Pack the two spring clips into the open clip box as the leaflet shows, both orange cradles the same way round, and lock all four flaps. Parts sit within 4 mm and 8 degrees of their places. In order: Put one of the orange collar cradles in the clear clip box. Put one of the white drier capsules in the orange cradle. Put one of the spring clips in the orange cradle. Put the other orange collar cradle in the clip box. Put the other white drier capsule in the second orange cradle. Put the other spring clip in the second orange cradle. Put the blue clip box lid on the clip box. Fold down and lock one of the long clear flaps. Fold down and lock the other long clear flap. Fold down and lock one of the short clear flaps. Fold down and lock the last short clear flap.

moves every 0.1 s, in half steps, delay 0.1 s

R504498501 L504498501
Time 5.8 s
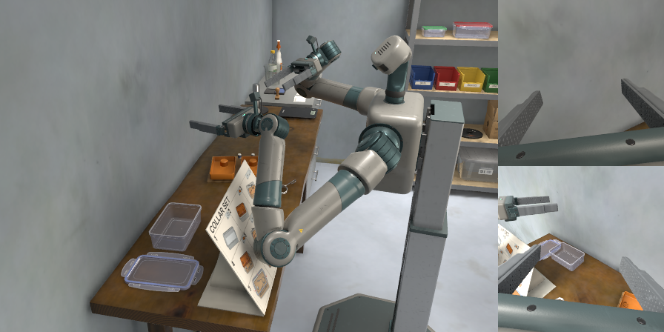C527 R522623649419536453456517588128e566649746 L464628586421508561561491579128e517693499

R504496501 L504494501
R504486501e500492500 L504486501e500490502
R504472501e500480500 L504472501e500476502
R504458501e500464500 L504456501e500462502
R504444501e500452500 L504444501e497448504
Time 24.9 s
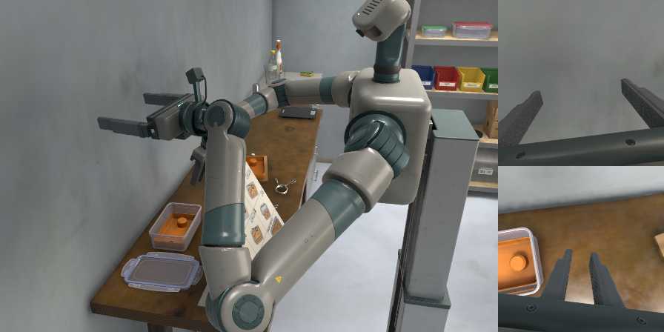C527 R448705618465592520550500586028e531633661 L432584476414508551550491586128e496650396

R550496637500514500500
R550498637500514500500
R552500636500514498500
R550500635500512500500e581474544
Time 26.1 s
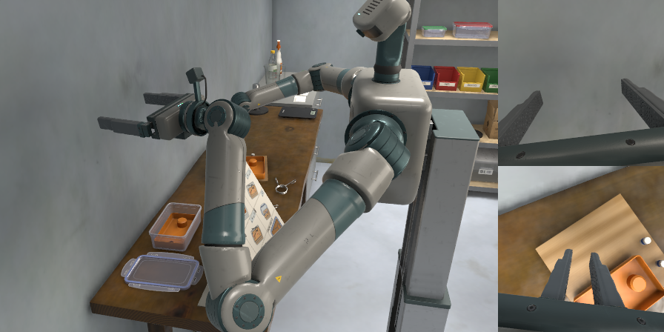C527 R472706685471592527569500573028e572624682 L432584477414508551550491586128e496650397

R551512633500514500500
R549516633500514500500
R549520631502514500500
R548526625502516500500
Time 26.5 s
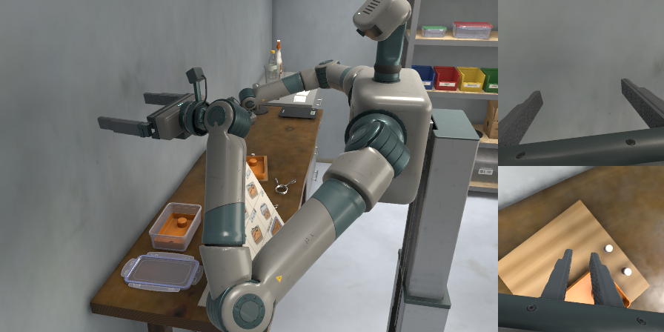C527 R480709707474592528574500567028e579622684 L432584477414508551550491586128e496650397

R540528605502514500500
R532528579502512500500
R520518548502508500500
hold
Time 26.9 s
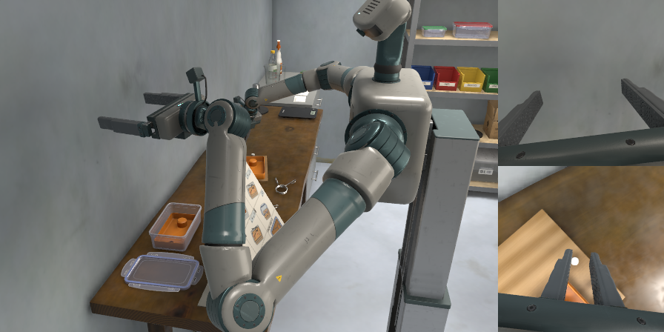C527 R486714724476592531579500561028e581623684 L432584477414508551550491586128e496650397

hold
R502498498
hold
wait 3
R499496496
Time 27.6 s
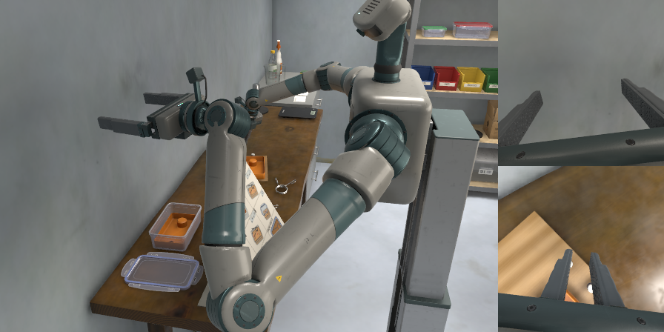C527 R487715726476592531580500560028e581623684 L432584477414508551550491586128e496650397

R499496494
hold
R501496496
hold
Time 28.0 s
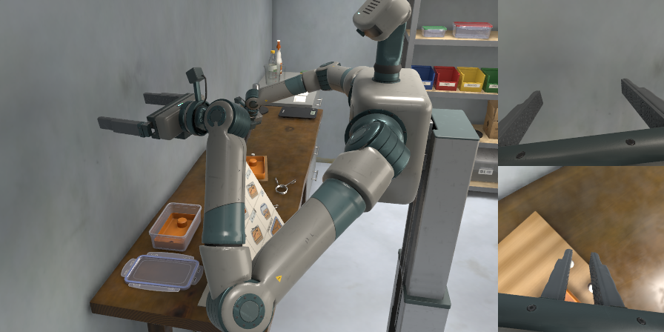C527 R487715726476592531580500560028e580623684 L432584477414508551550491586128e496650397

hold
R497504485
R493516472
R492536468
R493552474
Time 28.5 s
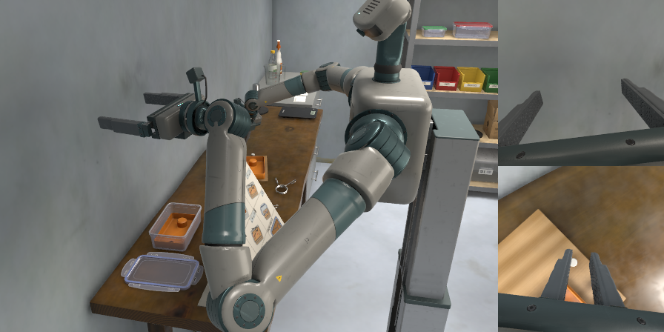C527 R486717723476592531580500560028e580624684 L432584477414508551550491586128e496650397

R497556483e471522493
R501548492
R501528496500500500500
hold
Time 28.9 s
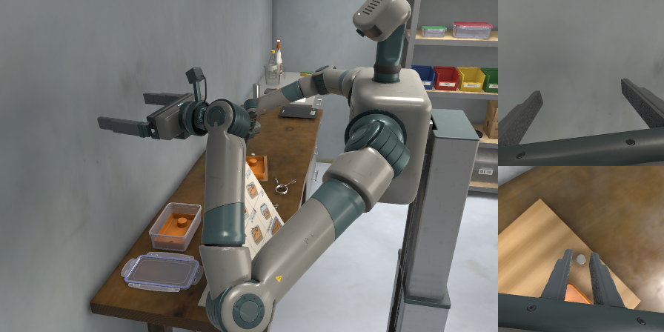C527 R485726721477592531580500560028e576627683 L432585477414508551550491586128e496650397

hold
hold
R503498496
hold
R502498498500500500472
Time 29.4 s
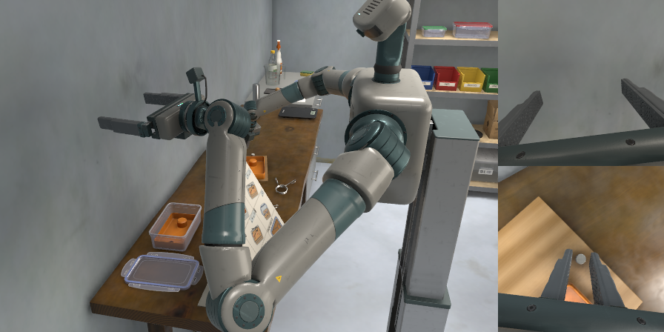C527 R485727721477592531580500560028e576628683 L432584477414508551550491586128e496650397

hold
hold
hold
R501488496
R501472496500498500500
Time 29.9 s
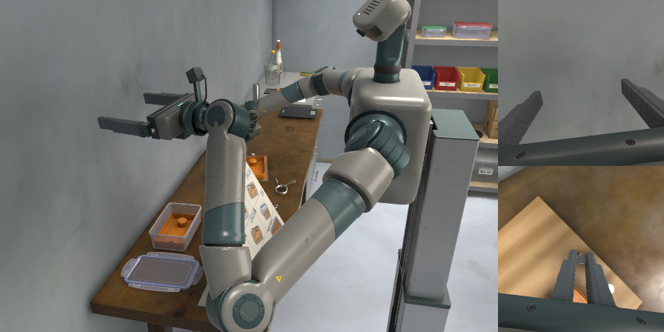C527 R485727721477592531580500560015e576628683 L432584477414508551550491586128e496650397

R496458487500490500500
R491450472500478500500
R482450446500466500500
R474454420500458500500
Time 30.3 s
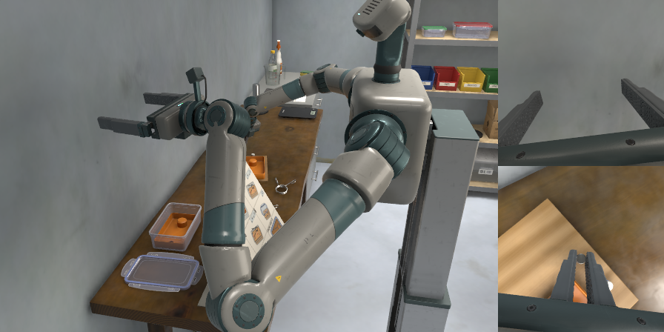C527 R484721718475592530575500566015e578626683 L432584477414508551550491586128e496650397

R466460396500452500500
R461466379498450500500
R457470368498450500500
R456474362498452500500
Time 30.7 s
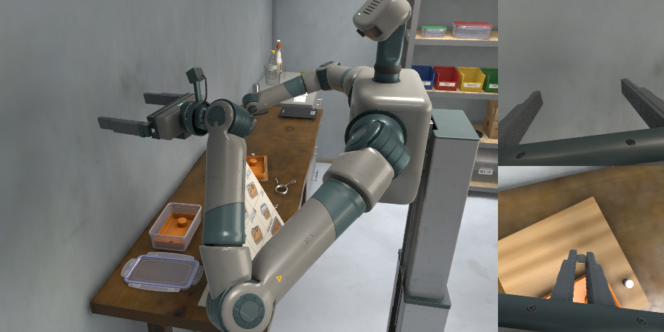C527 R478715702468592522555499583015e580623684 L432584477414508550550491586128e496650397

R455476357498452500500e471502495
R455480357500452500500e461502493
R455482357500454500500e455506490
R455484357500454500500e449506489
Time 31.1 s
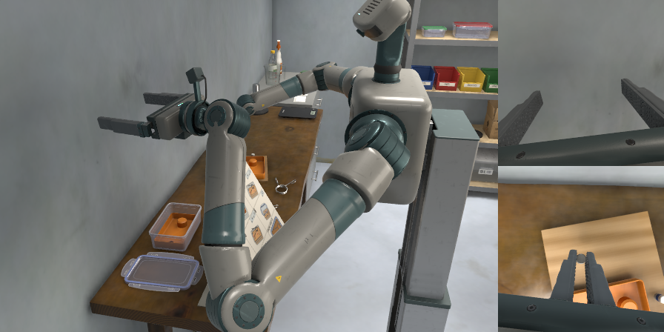C527 R470711679463592513531499595015e577623683 L432584477414508550550491586128e496650397

R457484358498454500500
R457486358498454500500
R457486358498454500500
R458488356500456500500
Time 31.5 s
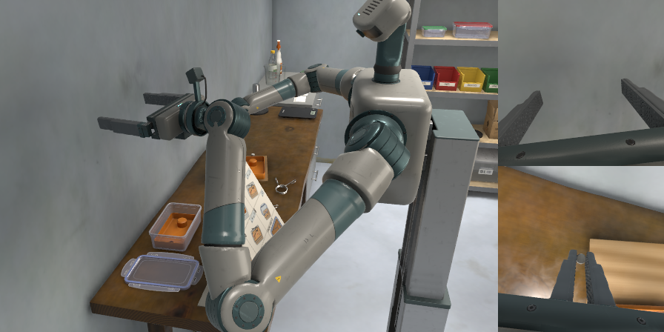C527 R463709656462592502505500600015e568625681 L432584477414508550550491586128e496650397

R458490356500456502500
R457490358500456502500e419510467
R457490358498454502500
R459490358498454500500
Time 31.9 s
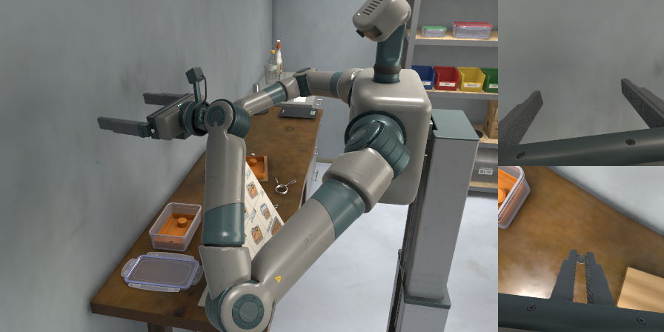C527 R455708633462592493480500598015e556627677 L432584476414508550550491586128e496650397

R459492356498454500500
R459492356500456500500
R459492358500456500500
R461494359500454500500e406510434
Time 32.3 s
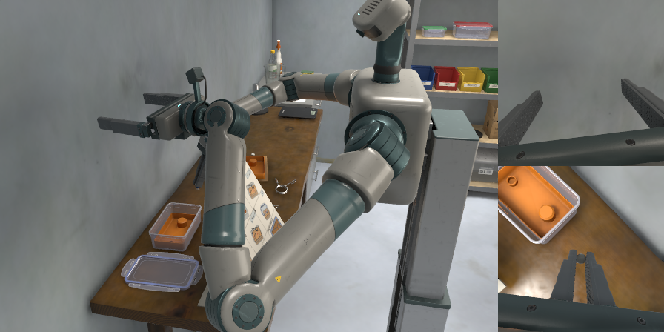C527 R448707609466592483455500590015e542629670 L432585476414508550550491586128e496650397

R461496359500454502500e408508428
R461498359500452502500
R463498361500452502500
R464500363500452500500
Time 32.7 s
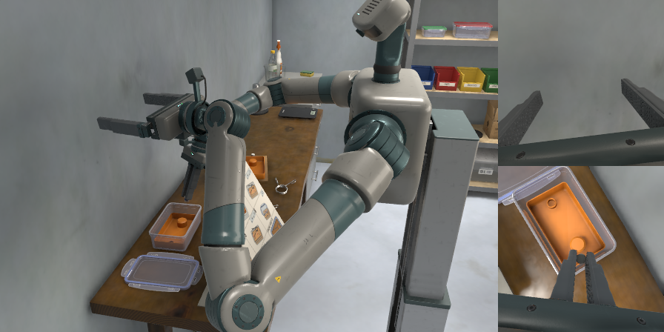C527 R441706586471592474433500574015e527631659 L432585476414508550550491586128e496650397

R467504372500452500500
R469506380500452502500
R476510400500456502500
R483510426498464502500
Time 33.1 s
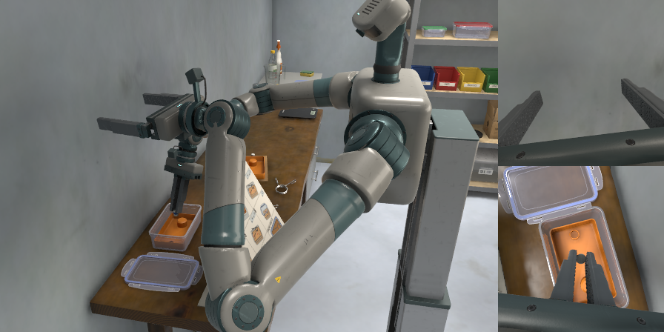C527 R434707565480592467415500553015e514633644 L432585476414508550550491586128e496650396

R490508453498474500500
R496504477
R499500492500494502500
hold
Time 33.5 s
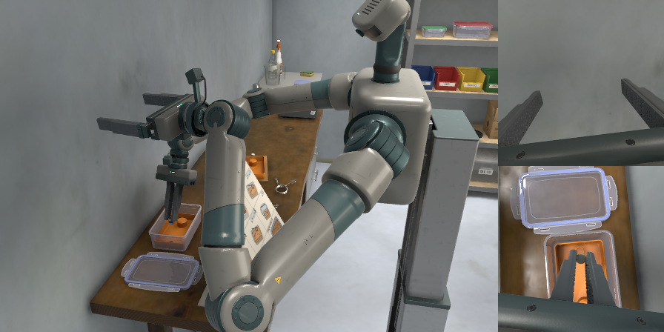C527 R432709557485592464409501541015e508634636 L432585476414508550550491586128e496650396

hold
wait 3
R504498503
R505498505
hold
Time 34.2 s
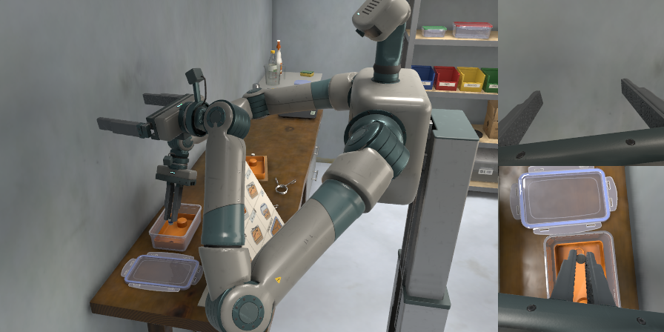C527 R432709557484592464409500541015e508635635 L432585476414508551550491586128e496650396

R503498505
hold
hold
hold
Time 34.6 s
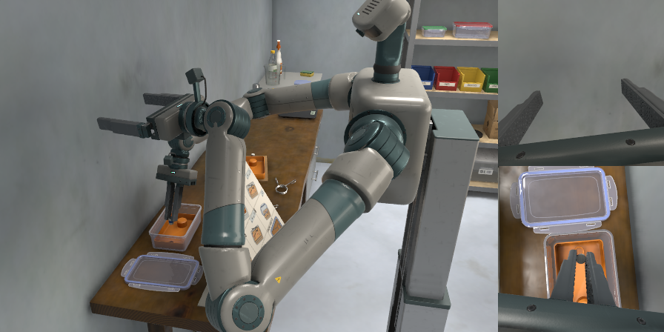C527 R432709557484592464409500541015e508635636 L432585476414508551550491586128e496650396

R499506486
R493518472
R493542472
R497564483
R501578494
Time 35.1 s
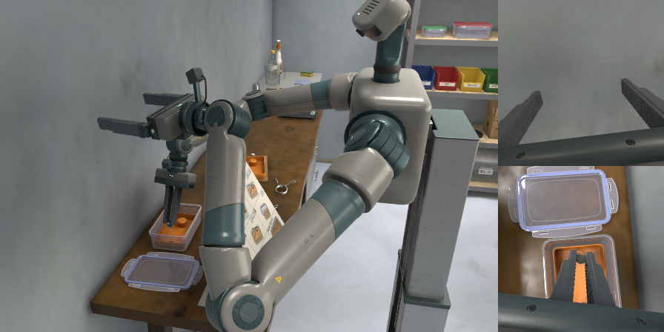C527 R431712554484592464409500540015e507636633 L432585476414508550550491586128e496650396

R504578501
R504562501
R504544503
hold
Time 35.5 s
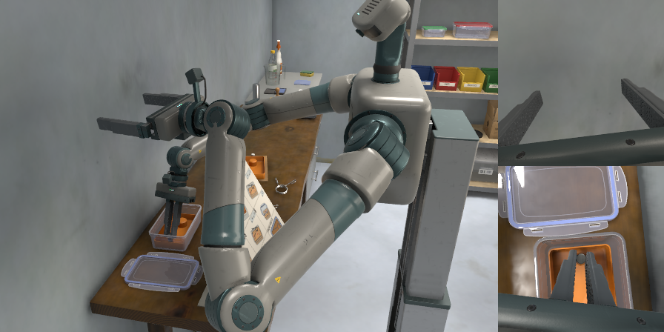C527 R431725553484592464409500540015e507643629 L432585476414508551550491586128e496650396

R502510502
hold
hold
hold
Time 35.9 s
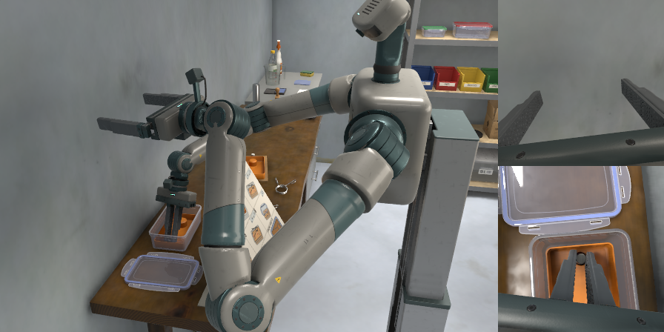C527 R431728553484592464409500541015e508645628 L432585476414508551550491586128e496650396

R504498501500500500510
R504498501500500500508
hold
hold
R502492500
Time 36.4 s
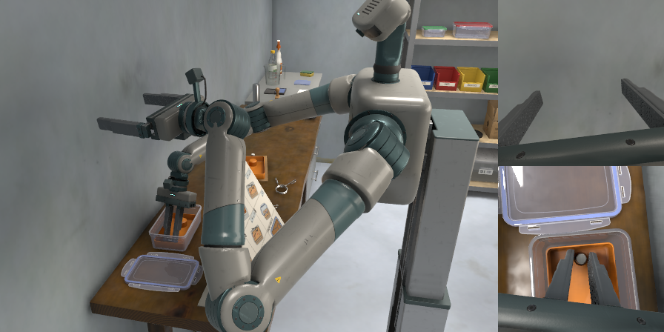C527 R431728553484592464409500541023e508645628 L432585476414508551550491586128e496650396

R502474500
R502450502
R502424502
R503410507500502500540e488446518
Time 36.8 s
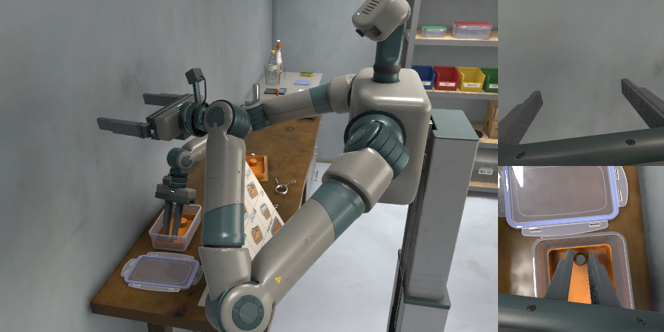C527 R431723553484592464409500541023e507643629 L432585476414508551550491586128e496650396

R503412527502508500540e495446528
R506428554502516498526
R510448587502522498500
R517464615503524496500
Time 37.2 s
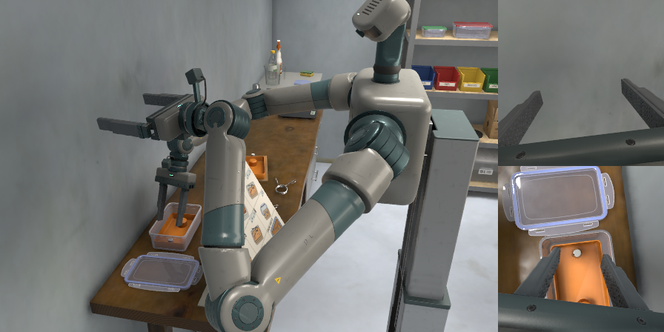C527 R431710558482592466411499546066e507635634 L432585476414508551550490586128e496650396

R531478632503526496500
R542486636503526496500
R559492631502526498500
R572498625502526498500
